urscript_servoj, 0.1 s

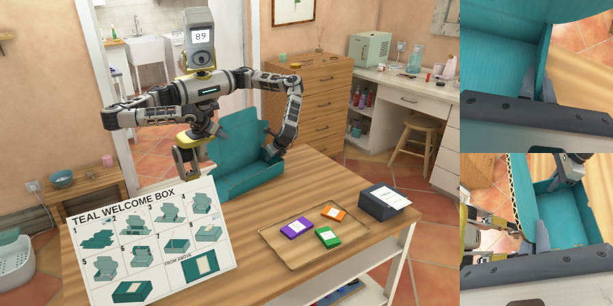R joints 99 60 -96 125 121 -49 140, 349 -66 205, -3 72 -69, 100 7 3, 3. L joints 92 25 -116 77 124 -87 49, 396 137 41, -55 -3 -83, -8 100 1, 8. Torso joints 437. Base. Camera 1406 -639 800, -76 43 -49, 52 85 -6
servoj([1.7207, 1.0395, -1.6736, 2.1783, 2.1052, -0.8577, 2.4437]) # right
rq_move(249) # right
servoj([1.6050, 0.4408, -2.0293, 1.3507, 2.1677, -1.5252, 0.8499]) # left
rq_move(236) # left
set_torso([0.437])
set_base([0.000, 0.000, 0.0000])

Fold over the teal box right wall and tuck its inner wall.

servoj([1.7297, 1.0409, -1.6974, 2.1895, 2.0404, -0.8332, 2.4948]) # right
rq_move(254) # right
servoj([1.5789, 0.4266, -2.0292, 1.3150, 2.1711, -1.5346, 0.8309]) # left
rq_move(241) # left
set_base([0.000, 0.000, 0.0003])
